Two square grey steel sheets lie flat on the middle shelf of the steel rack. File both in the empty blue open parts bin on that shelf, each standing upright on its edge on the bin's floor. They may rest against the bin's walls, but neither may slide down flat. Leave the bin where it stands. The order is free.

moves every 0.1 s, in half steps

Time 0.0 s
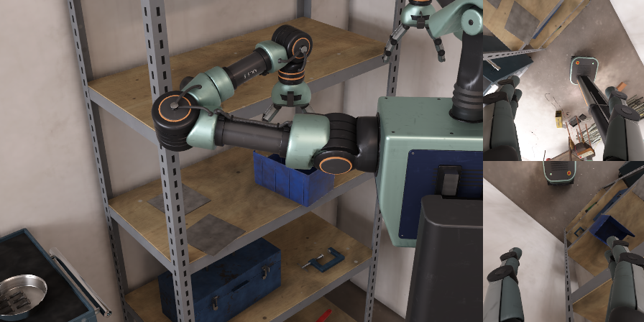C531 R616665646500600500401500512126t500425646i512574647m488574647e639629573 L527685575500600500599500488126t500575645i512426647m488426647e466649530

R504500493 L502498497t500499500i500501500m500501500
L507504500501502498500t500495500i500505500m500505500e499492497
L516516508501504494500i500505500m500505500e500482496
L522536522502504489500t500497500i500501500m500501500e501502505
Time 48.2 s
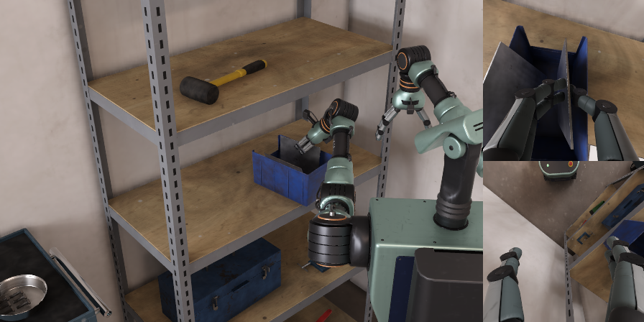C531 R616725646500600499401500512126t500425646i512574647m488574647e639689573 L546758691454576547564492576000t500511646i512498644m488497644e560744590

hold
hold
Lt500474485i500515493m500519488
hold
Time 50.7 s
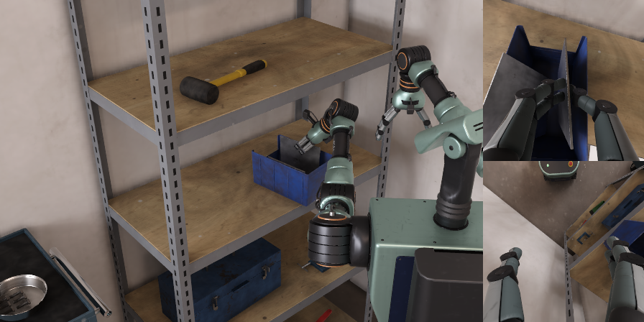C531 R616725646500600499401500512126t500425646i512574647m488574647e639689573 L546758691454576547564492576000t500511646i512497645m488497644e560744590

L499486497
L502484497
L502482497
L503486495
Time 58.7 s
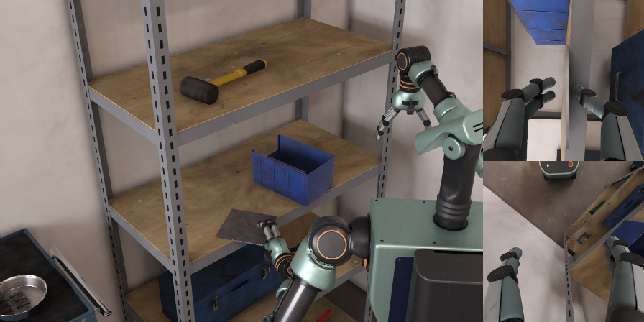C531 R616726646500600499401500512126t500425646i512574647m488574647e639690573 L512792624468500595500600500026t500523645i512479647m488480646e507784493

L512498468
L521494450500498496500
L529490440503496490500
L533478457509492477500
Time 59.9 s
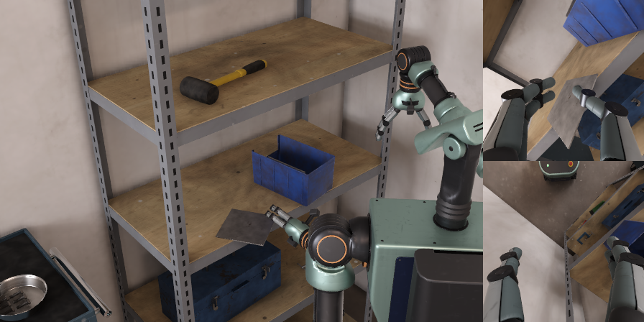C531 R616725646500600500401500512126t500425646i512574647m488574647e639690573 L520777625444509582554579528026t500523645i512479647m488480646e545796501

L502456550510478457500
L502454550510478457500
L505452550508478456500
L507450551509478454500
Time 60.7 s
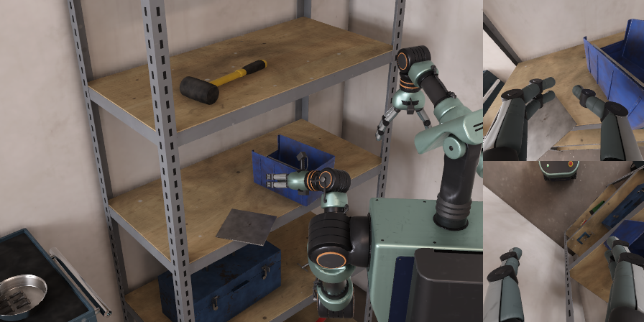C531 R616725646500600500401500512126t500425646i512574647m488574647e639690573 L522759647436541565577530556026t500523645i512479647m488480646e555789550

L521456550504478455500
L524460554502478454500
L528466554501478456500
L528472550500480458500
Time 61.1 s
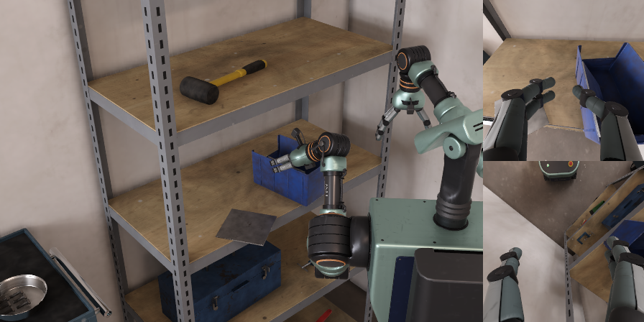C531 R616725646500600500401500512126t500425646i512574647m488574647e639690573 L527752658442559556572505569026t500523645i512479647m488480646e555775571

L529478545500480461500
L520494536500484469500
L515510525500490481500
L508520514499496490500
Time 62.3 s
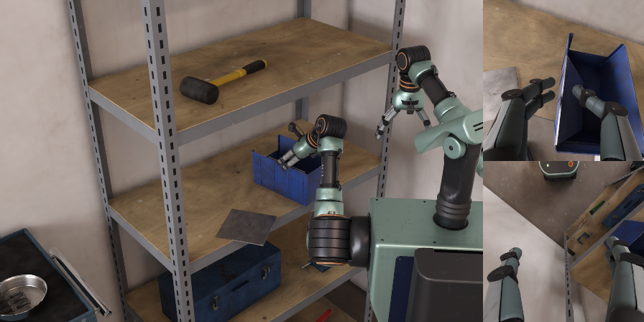C531 R616725646500600499401500512126t500425646i512574647m488574647e639689573 L532756668452573549562490577026t500523645i512479647m488480646e553766580

L509498505
L510496506
L510496506
L510492506
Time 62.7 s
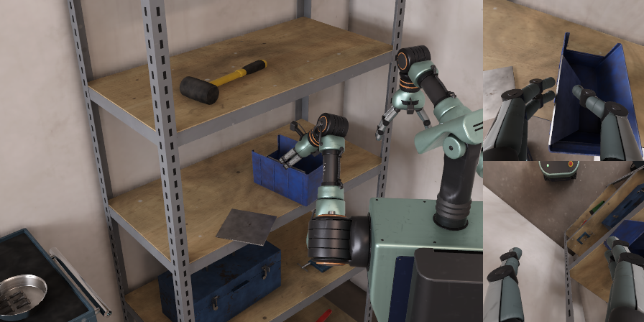C531 R616725646500600499401500512126t500425646i512574647m488574647e639689573 L534756670452573549562490577026t500523645i512479647m488480646e554765580

L512490507
L513488510
L516488512
L518484516m500501500
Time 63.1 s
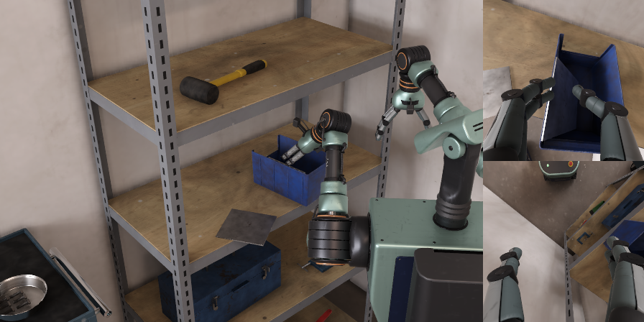C531 R616725646500600500401500512126t500425646i512574647m488574647e639690573 L536754672452573549562490577026t500523645i512479647m488478646e556762582

L520486517
L522486518
L522490518
L521492520
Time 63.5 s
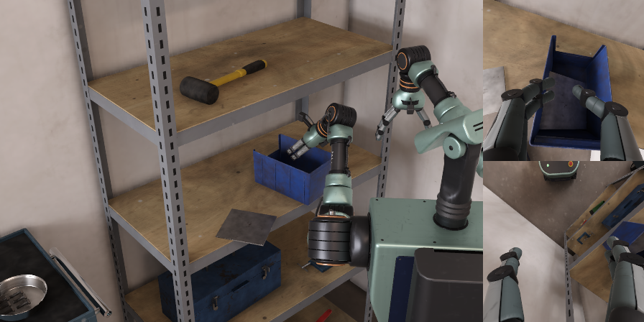C531 R616725646500600499401500512126t500425646i512574647m488574647e639689573 L541752677452573549562490578026t500523645i512479647m488479647e559757584

L519498519
L518500516
L518504513
L514506511
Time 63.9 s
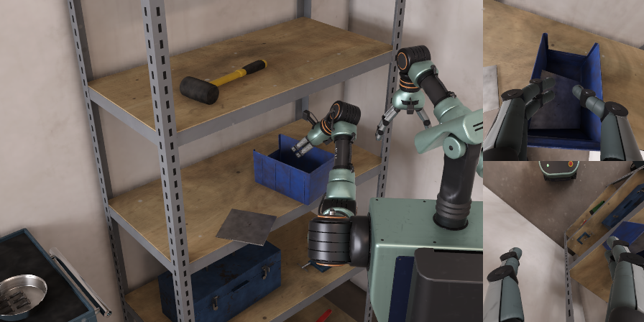C531 R616725646500600499401500512126t500425646i512574647m488574647e639689573 L544753680452573549562490577026t500523645i512479647m488479647e561753586

L512512507
L507514504
L505516503
L504512500
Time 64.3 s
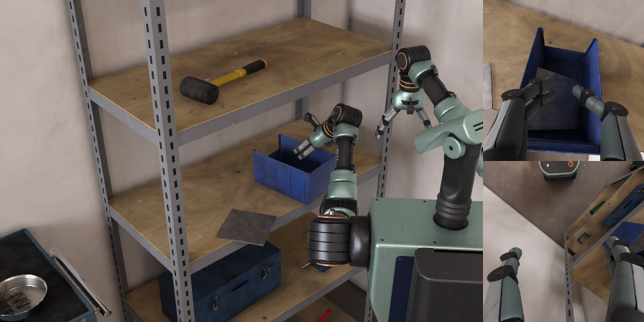C531 R616725646500600499401500512126t500425646i512574647m488574647e639689573 L546756682452573549562490577026t500523645i512479647m488479647e562753586

L504510500
L503504499
hold
hold
Lt500484498
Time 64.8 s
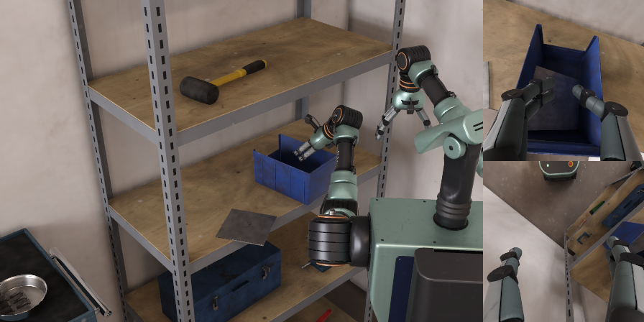C531 R616725646500600499401500512126t500425646i512574647m488574647e639689573 L546757683452573549562490577026t500523645i512479647m488479647e562754586

Lt500475490
Lt500472484
Lt500474481
Lt500479480
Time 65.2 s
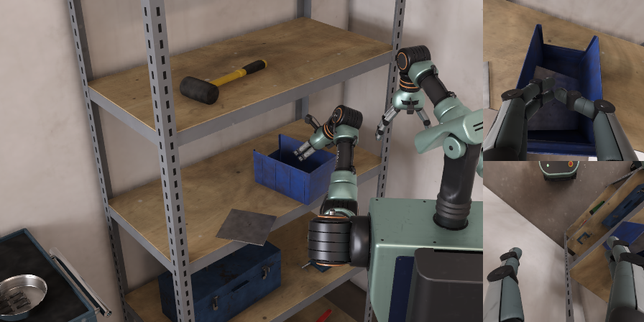C531 R616725646500600499401500512126t500425646i512574647m488574647e639689573 L546757683452573549562490577000t500496634i512479647m488479647e562754586

Lt500483483
Lt500486485
Lt500492487
Lt500496492
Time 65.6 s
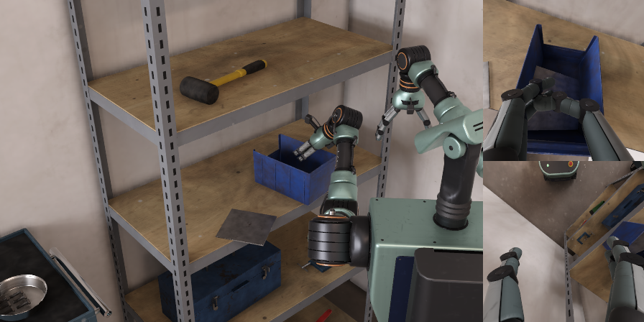C531 R616725646500600499401500512126t500425646i512574647m488574647e639689573 L546757683452573549562490577000t500474611i512479647m488479647e562754586

Lt500499495
Lt500500496
Lt500500496
Lt500500496i500490500m500510500
Lm500515497
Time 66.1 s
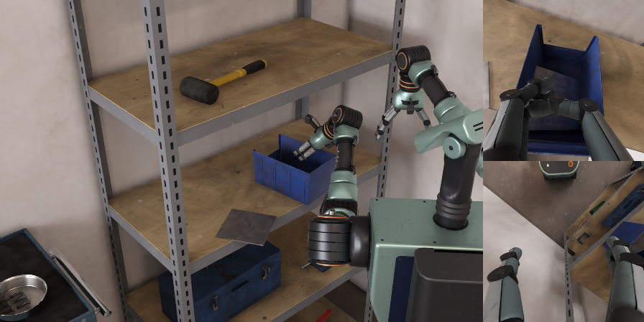C531 R616725646500600499401500512126t500425646i512574647m488574647e639689573 L546757683452573549562490577000t500473603i512475647m488483647e562754586

Lt500500499m500515496
Lm500514495
Lt500499501
hold
Lt500499502
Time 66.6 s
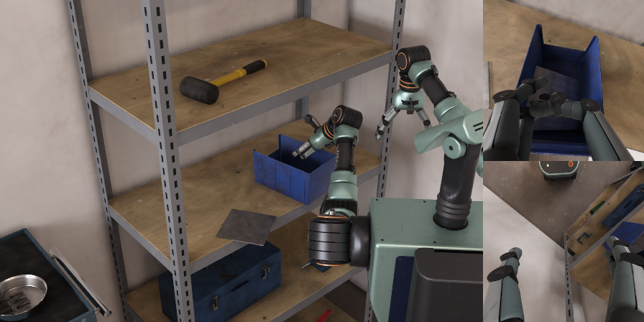C531 R616725646500600499401500512126t500425646i512574647m488574647e639689573 L546757683452573549562490577000t500473604i512469647m488492644e562754586

hold
hold
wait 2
L497502501496510502500
L494506506491520504500
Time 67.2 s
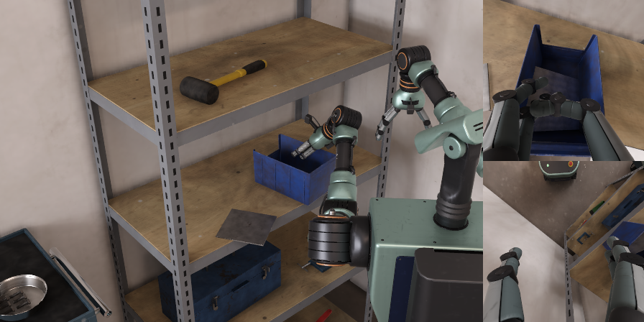C531 R616725646500600499401500512126t500425646i512574647m488574647e639689573 L546758683453573549566492575000t500473604i512469647m488493644e562754586

L487512513485530505500
L485514521481538508500t500499501
L480518525479544511500
L481520528479548511500
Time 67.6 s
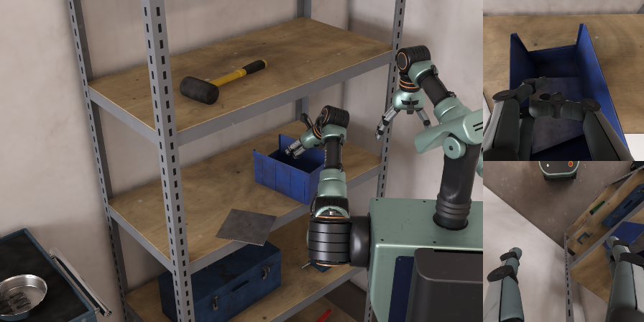C531 R616725646500600499401500512126t500425646i512574647m488574647e639689573 L542762688462577551584506554000t500473604i512469647m488493644e556753587

L480520525479548508500
L479518523479548508500
L479518520480548509500
L480518518483550509500
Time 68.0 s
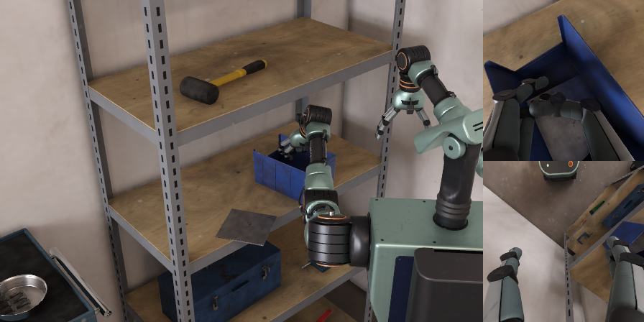C531 R616725646500600499401500512126t500425646i512574647m488574647e639689573 L539766693473583550596516524000t500473604i512469647m488493644e549748590

L479522515483550509500
L480524514483550509500
L478524513486550508500
L476522509489544507500
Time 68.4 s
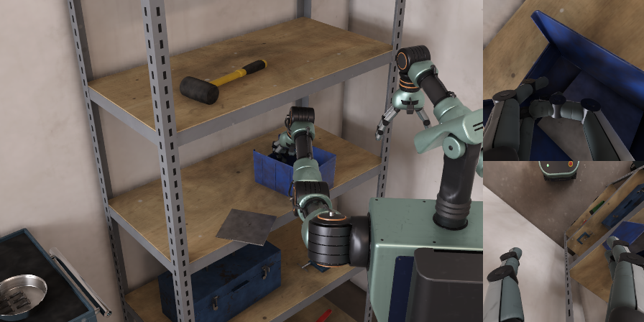C531 R616725646500600500401500512126t500425646i512574647m488574647e639689573 L534772697487588547596523483000t500473604i512469647m488493644e542742592

L479524504491536506500
L486524501495526504500
L493524500497516501500
L498518499
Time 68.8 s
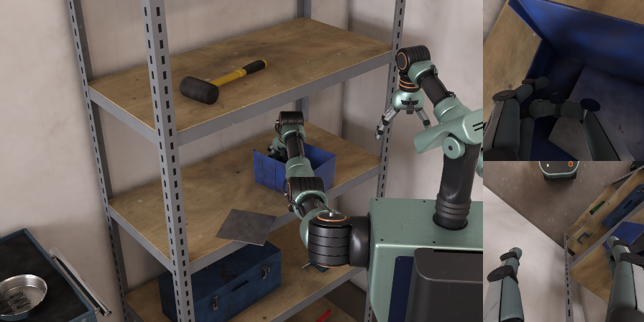C531 R616725646500600499401500512126t500425646i512574647m488574647e639689573 L531778699493589545591524466000t500473604i512469647m488493644e539739593

L502510497500502500500
hold
hold
hold
hold
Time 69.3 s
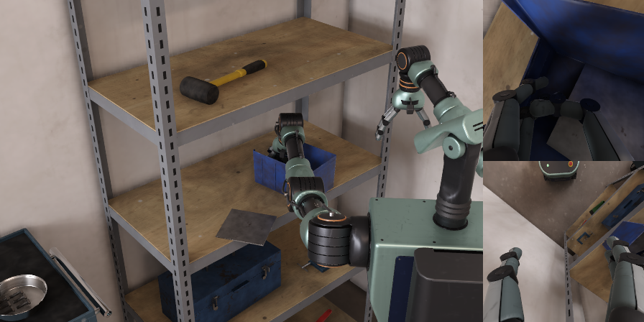C531 R616725646500600499401500512126t500425646i512574647m488574647e639689573 L531779699493589545591524466000t500473604i512469647m488493644e539739593

hold
hold
L502496492
hold
hold
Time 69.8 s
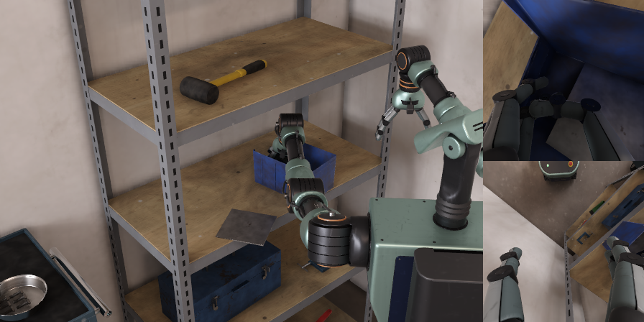C531 R616725646500600499401500512126t500425646i512574647m488574647e639689573 L531779698493589545591524466000t500473604i512469647m488493643e538740593

hold
hold
L504504498501500503500
L504512500
L505518499501500503500
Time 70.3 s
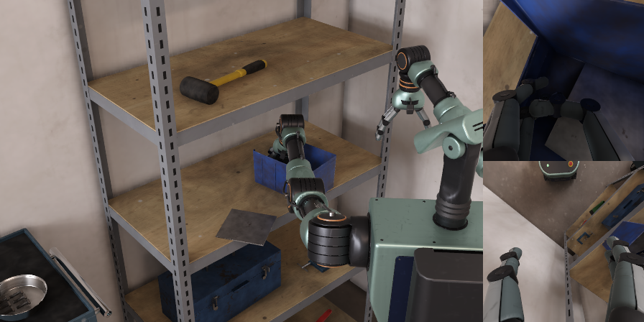C531 R616725646500600499401500512126t500425646i512574647m488574647e639689573 L531781699492589545591525466000t500473604i512469647m488493643e539740593

L504518498
L505520496
L502516497
L504512493
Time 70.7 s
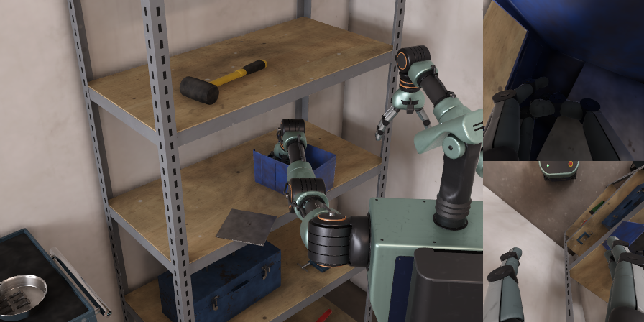C531 R616725646500600499401500512126t500425646i512574647m488574647e639689573 L531785699491589545590526466000t500473604i512469647m488493643e540740593

L505504491
L510500487
L511500486
L511498486
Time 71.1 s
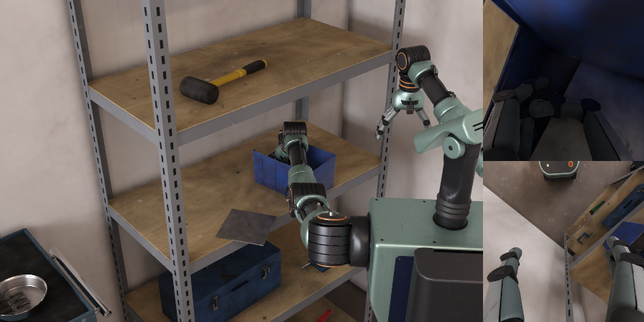C531 R616725646500600499401500512126t500425646i512574647m488574647e639689573 L533786698491589545590526466000t500473604i512469647m488493643e540744592

L510496487
L509496489
L506496490
L505494491m500508498
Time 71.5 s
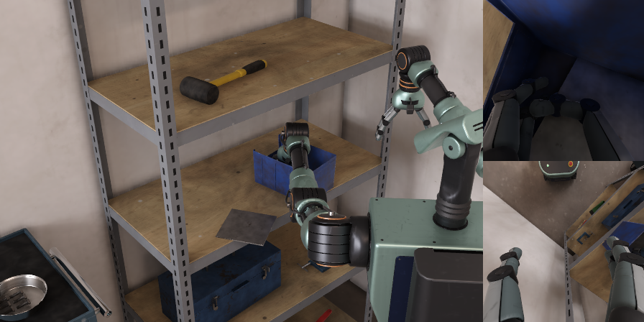C531 R616725646500600499401500512126t500425646i512574647m488574647e639689573 L534786696491589545590526466000t500473604i512469647m488493643e540747591

L505488491m500513496
L506484494502498501500m500514495
L506480494503498502500m500516493
L506476494m500517491
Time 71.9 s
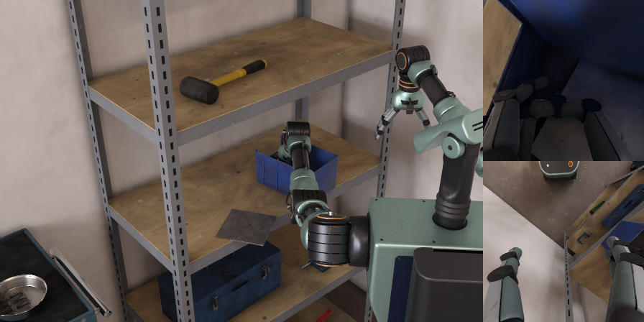C531 R615725647500600499401500512126t500425646i512574647m488574647e639689573 L534785696491589545591526467000t500474604i512469647m488495644e541748590

L503474495504500500500m500517490
L502470497506498501500m500517490
L500472496505498503500m500516490
L503472495505498503500m500510495
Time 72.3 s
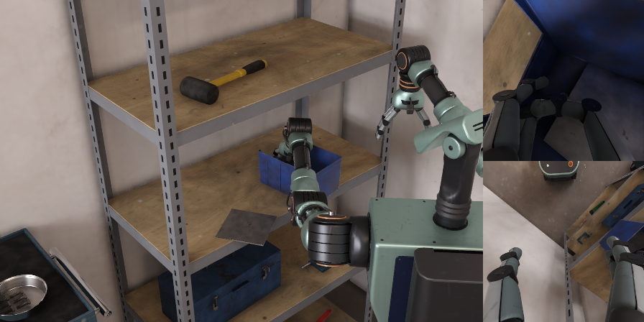C531 R616725646500600499401500512126t500425646i512574647m488574647e639689573 L535779696489587549591529469000t500474604i512469647m488500640e541749590

L503470495506498501500m500502500
L503468495506498501500m500500502
L504464493506498501500m500500501
L507466492506498501500
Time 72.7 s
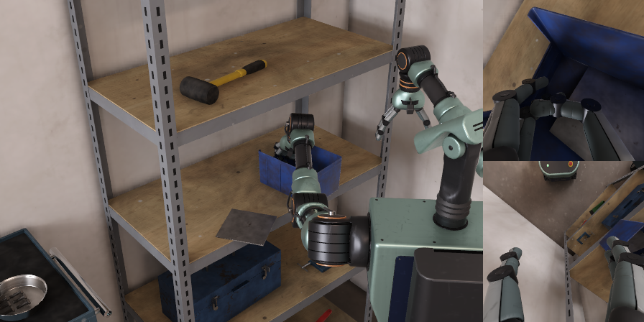C531 R616725646500600499401500512126t500425646i512574647m488574647e639689573 L535773696488584552591531471000t500474604i512469647m488496643e541750589

L508468491505498503500
L509468489507498504500
L510468487508498502500
L510470487508498502500
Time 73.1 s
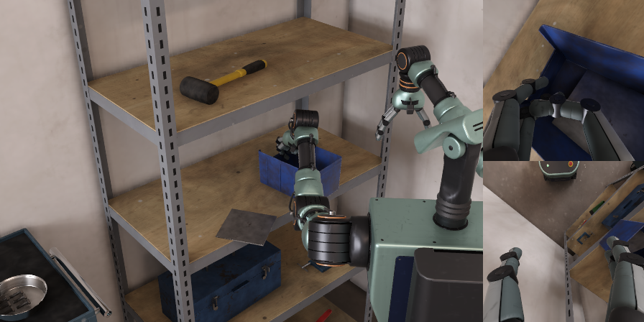C531 R616725646500600499401500512126t500425646i512574647m488574647e639689573 L537767694485582556590534474000t500473604i512469647m488495643e542752588

L512470488506498501500
L514472485506498501500
L515474483506496501500
L515476483506496501500
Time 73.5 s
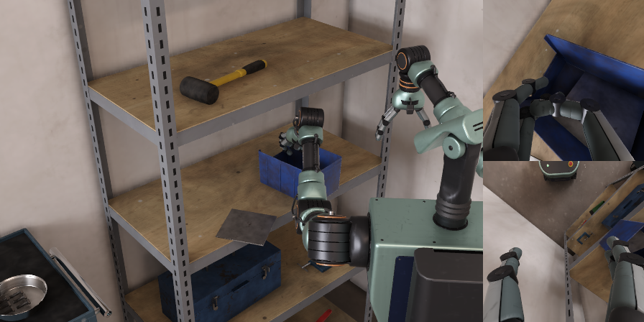C531 R616725646500600499401500512126t500425646i512574647m488574647e639689573 L539761692483579560591536478000t500473604i512469647m488495643e544754587

L514478485505498503500
L510486487503500502500
L504494493502500501500
hold
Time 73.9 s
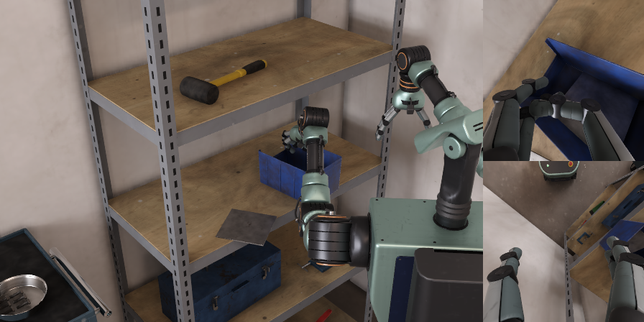C531 R616725646500600499401500512126t500425646i512574647m488574647e639689573 L541759690482577561590538479000t500473604i512469647m488495643e546756586

L501496498
hold
hold
L503498499
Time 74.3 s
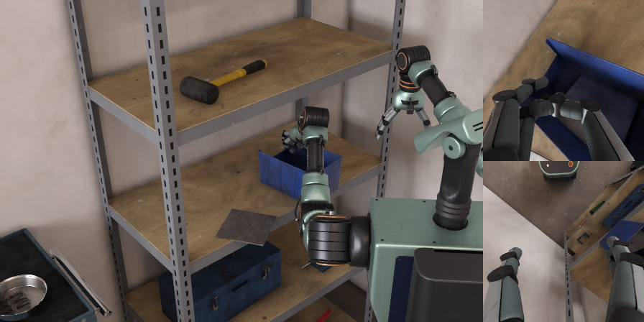C531 R616725646500600499401500512126t500425646i512574647m488574647e639689573 L541759690482577561590538479000t500473604i512469647m488495643e546756587

L503496499
L503496499
hold
hold
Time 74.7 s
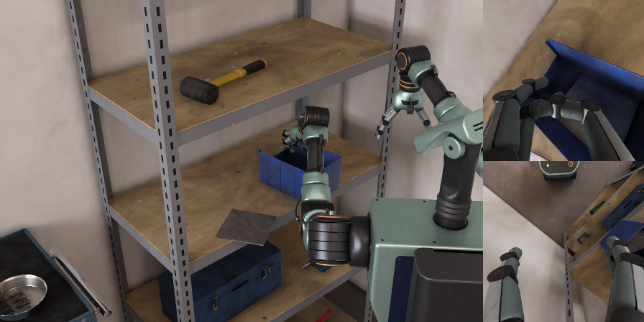C531 R616725646500600499401500512126t500425646i512574647m488574647e639689573 L541758690482577561590538479000t500473604i512469647m488495643e546755587

hold
hold
R502506492e502510501 Le502500504
R502514492e502518501 L502496497e501504505
R504520493e502526501 Le502506508
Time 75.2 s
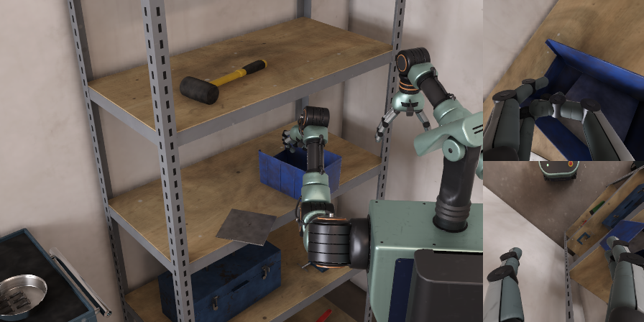C531 R616727646500600499401500512126t500425646i512574647m488574647e639691573 L541758690482577561590538480000t500473604i512469647m488495643e546756587

R504526493e502530501 Le503508511
R504532493e502536501 Le502510513
R502536492e502542501 Le502512513
R502538492e502540501 Le502510513
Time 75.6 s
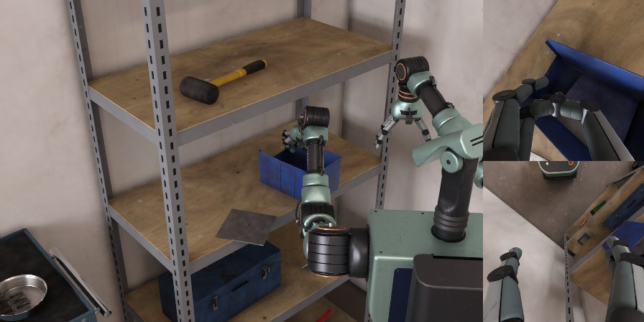C531 R616734646500600500401500512126t500425646i512574647m488574647e639697573 L541758690482577561590538479000t500473604i512469647m488495643e546759589

R502542492e501540498 Le503512514
R504540493e503540499 Le502510513
R504540493e502540501 Le503510511
R504540493e502538501 Le503510511
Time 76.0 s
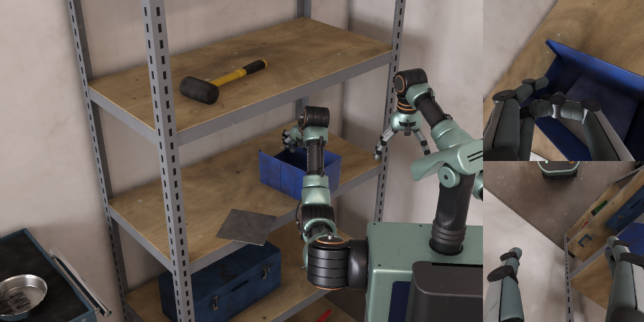C531 R616743646500600499401500512126t500425646i512574647m488574647e639705573 L541758690482577561590538480000t500473604i512469647m488495643e547762591

R502536492e502542501 Le503508511
R502532492e501552505 Le503508511
R502528492e501550505 Le502508508
R504522493e502534504 L501498498e501504505
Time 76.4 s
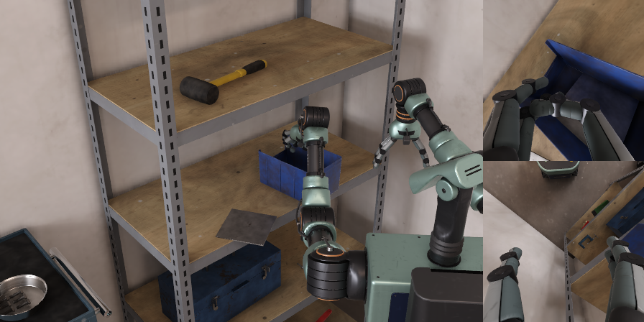C531 R616750646500600500401500512126t500425646i512574647m488574647e639713573 L541758690482577561590538479000t500473604i512469647m488495643e547764593

R502516492e502520501 Le501502505
R502510492e503516499
hold
R504500493
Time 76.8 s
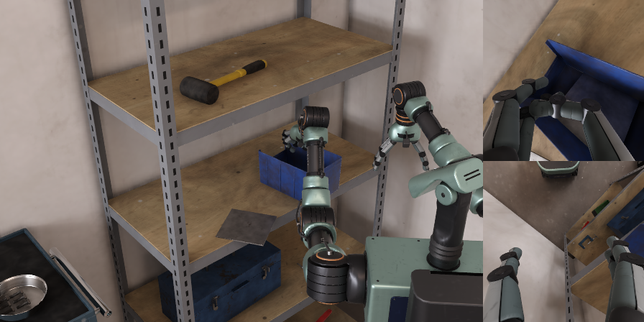C531 R616752646500600500401500512126t500425646i512574647m488574647e639716573 L541758690482577561590538479000t500473604i512469647m488495643e547765594

hold
hold
R501504498501504503500t500508500i500492500m500492500e503524507
R502510501502506508500t500512500i500488500m500488500e508544521
R504514505501508510500t500511500i500489500m500489500e510546515
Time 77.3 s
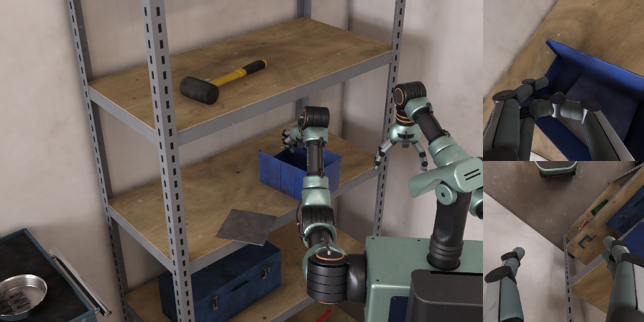C531 R615752647498600500401498514117t500432646i512566647m488566647e640720575 L541758690482577561590538480000t500473604i512469647m488495643e547765594

R505516503499510509500t500509499i500490499m500490499
R503518507500514512500t500507500i500489500m500489500
R502526513500520519500t500506500i500489500m500489500
R500532519498526522500t500506500i500488500m500488500
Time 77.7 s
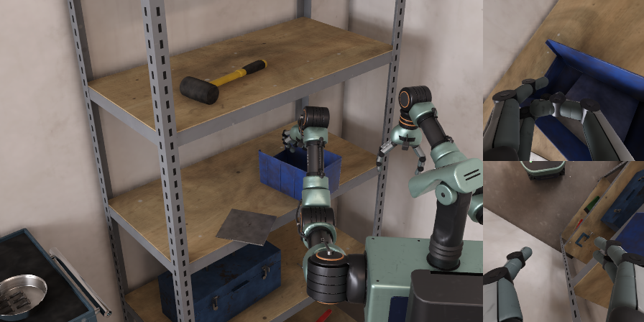C531 R615757650488599501404488524094t500442646i512553647m488553647e642727577 L541758690482577561590538480000t500473605i512469647m488495643e547765594

R501534522497528524500t500507500i500489500m500489500
R499532521496528526500t500507500i500489500m500489500
R498532520498528527500t500508500i500488500m500488500
R497528517496530526500t500509500i500495500m500495500
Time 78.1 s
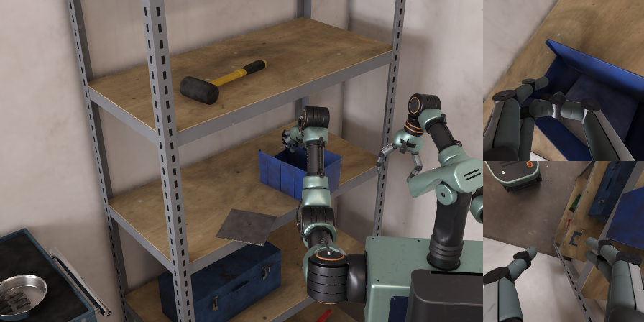C531 R614764656471596502414473544072t500451646i512540647m488540647e647730579 L541758690482577561590538479000t500473604i512469647m488495643e547765594

R497530517494528525500t500509500i500495500m500495500
R495524516494528525500t500509500i500497500m500497500
R493524515493528526500t500505500i500499500m500499500
R493520515493528526500t500506499i500493499m500493499
